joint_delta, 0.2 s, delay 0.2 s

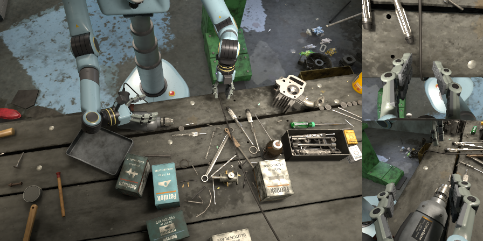R joints 59 -10 34 63 -107 83, 548 60 122, -42 84 -34, 89 45 0, 85. L joints 20 29 112 33 -112 17, 473 359 59, 23 -2 -97, 9 -100 4, 36. Torso joints 396. Camera 1063 175 1019, -45 0 -90, 5 100 -2

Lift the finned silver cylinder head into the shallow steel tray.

R500500499500500499500 L502477483462490486489
